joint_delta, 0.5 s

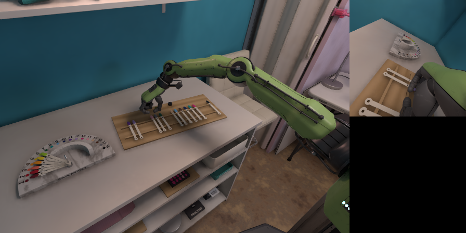R joints -50 116 43 52 116, 495 -644 75, 1 7 -100, 100 5 2, 6, tips 18 32 106, 18 62 108, 7 43 74, -10 40 66. Torso joints 558. Base. Camera 639 67 659, -26 -72 -64, -95 31 4

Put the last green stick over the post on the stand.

R496503499499502499t500500500i500500500m500500500r500500500 B448500501
